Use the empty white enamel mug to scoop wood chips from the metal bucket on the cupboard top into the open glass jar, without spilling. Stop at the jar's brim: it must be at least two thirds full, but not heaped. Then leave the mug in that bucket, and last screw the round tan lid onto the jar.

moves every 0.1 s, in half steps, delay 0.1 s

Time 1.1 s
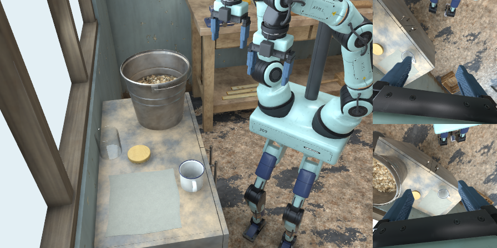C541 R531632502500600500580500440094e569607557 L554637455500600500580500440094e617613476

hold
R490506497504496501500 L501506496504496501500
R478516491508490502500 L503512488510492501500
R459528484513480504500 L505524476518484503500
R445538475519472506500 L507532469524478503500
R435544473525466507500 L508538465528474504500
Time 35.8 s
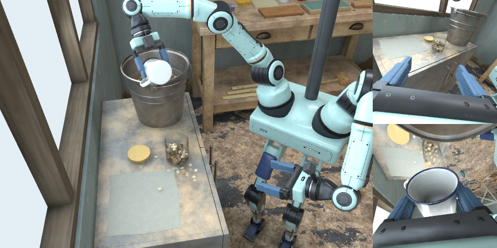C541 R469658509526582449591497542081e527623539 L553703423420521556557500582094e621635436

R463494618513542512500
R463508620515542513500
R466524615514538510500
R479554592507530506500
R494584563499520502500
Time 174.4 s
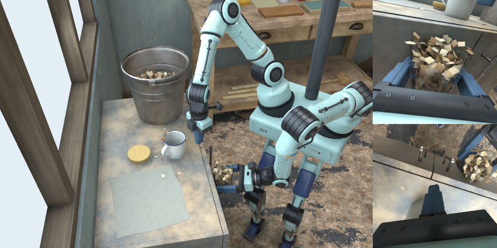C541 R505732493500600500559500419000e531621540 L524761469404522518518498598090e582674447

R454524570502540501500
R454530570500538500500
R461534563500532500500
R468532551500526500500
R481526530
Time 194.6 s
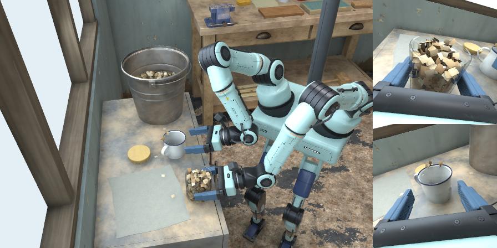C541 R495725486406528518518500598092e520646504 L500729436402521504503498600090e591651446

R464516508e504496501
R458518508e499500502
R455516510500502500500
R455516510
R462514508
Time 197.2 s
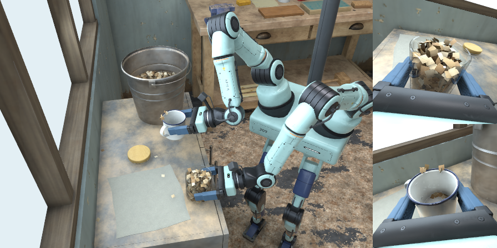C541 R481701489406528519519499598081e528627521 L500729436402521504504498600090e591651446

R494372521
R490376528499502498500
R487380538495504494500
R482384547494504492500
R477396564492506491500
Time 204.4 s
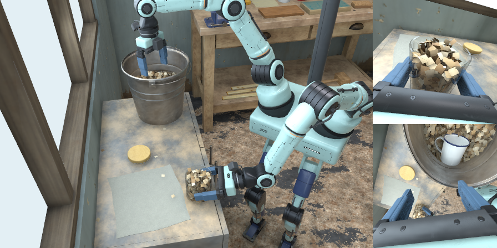C541 R466667517504600496560501580094e535618541 L500729436402521504503498600090e591651446

R490542385501470502500
R490554391501470504500
R490568399501470504500
R491582410501470502500
R492596427501470502500
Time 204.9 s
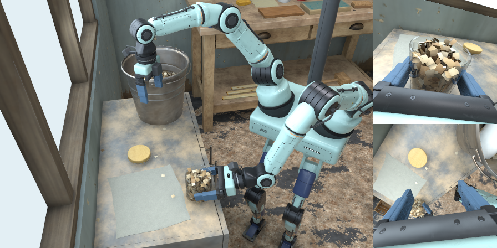C541 R464680492503600498538500592094e529624528 L500729436402521504503498600090e591651446

R494608444501472502500
R495614461501474504500
R496618472501478504500e486524469
R495616480501484502500
R496614484499490502500
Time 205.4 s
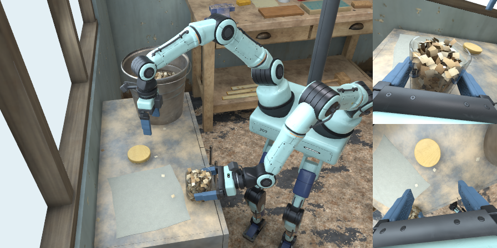C541 R463706482501600500519500598094e525630520 L500729436402521504503498600090e591651446

R495602490
R495588494
R497570497500500500500
R498554499
R498530499
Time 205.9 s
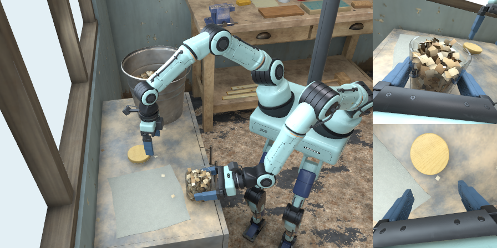C541 R462726481501600500517500598094e521637516 L500730436402521504503498600090e591651446

R499512498
hold
hold
hold
hold
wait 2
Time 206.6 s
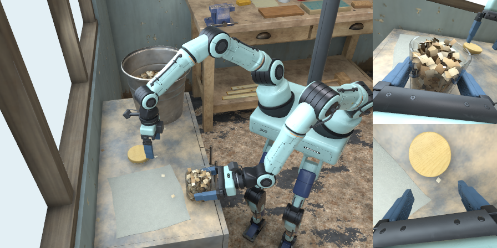C541 R462727481501600500517500598094e520637516 L500730436402521504503498600090e591651446

hold
R491512502
R482526503
R471544506500498500500
R464552508499498502500
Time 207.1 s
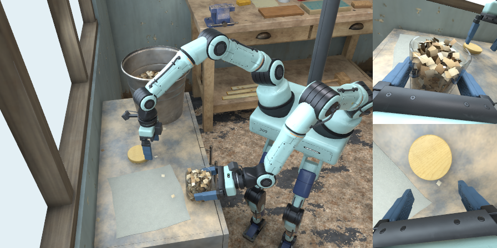C541 R460730481501600500518500598094e519639515 L500730436402521504503498600090e591651446

R458548508
R456538508
R458524507
R465514506
R472506504
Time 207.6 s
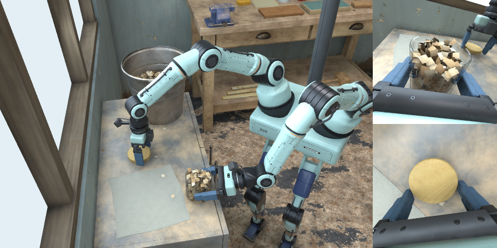C541 R451739483500600500517500599094e513649513 L500730436402521504503498600090e591651446

R478502504
hold
hold
hold
R500500500502500501460
R498500499502500501460
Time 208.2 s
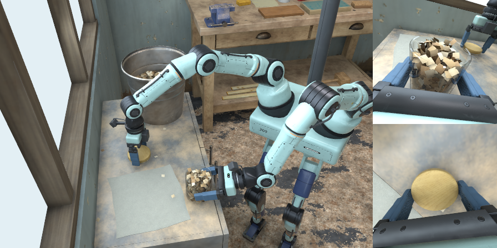C541 R448739483500600500517500599094e511654513 L500730436402521504503498600090e591651446

R498500499500500500460
R500502500500500500490
R500500500500500500490
R500490500500500500490
R500478500
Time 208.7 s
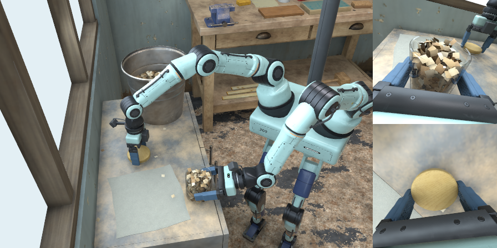C541 R447739483500600500517500599088e511654513 L500730436402521504503498600090e591651446

R501460498
R506446495500498500500
R520428483500492500500
R536420469501484498500
R553420453500476500500
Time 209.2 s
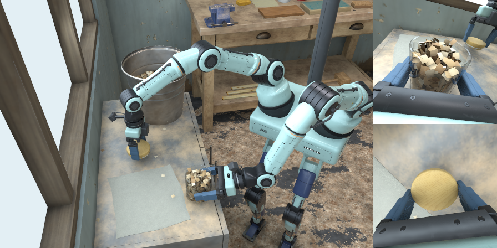C541 R450728482500600500514500599088e514646514 L500729436402521504503498600090e591651446

R561430447500470500500
R572438440500466500500e545450488
R575442437501464498500e544458486
R580450432501464498500
R583460431501462498500
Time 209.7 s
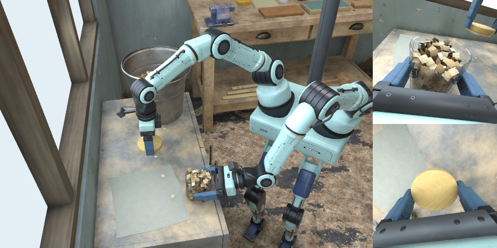C541 R465712469500600500489500599088e524635512 L500729436402521504503498600090e591651446

R586472427500460500500
R589482424500460500500
R589488424500464500500
R587496425501470498500
R575500435500476500500
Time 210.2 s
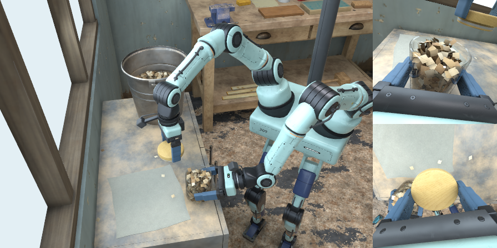C541 R485707452500600500459500591088e532631508 L500729436402521504503498600090e591651446

R567504443500482500500
R558506450500486500500
R556508452500488500500
R547506460500490500500
R537504467500492500500
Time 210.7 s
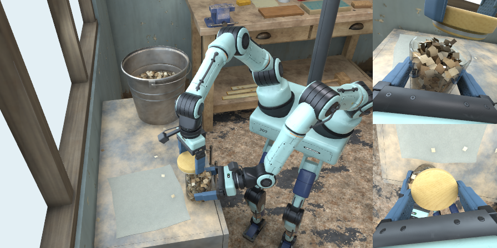C541 R500708439500600500447500585088e536632502 L500729436402521504503498600090e591651446

R522502481
hold
hold
hold
R498506499
R499512502
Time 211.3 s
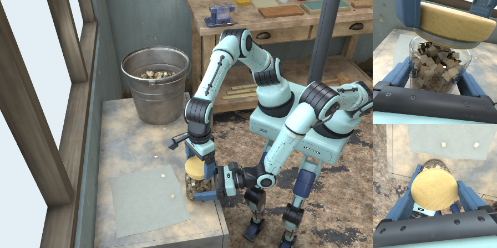C541 R504708436500600500445500584088e537632501 L500729436402521504503498600090e591651446

R499520502
R499522502
R500522500
R500520500
R500518500
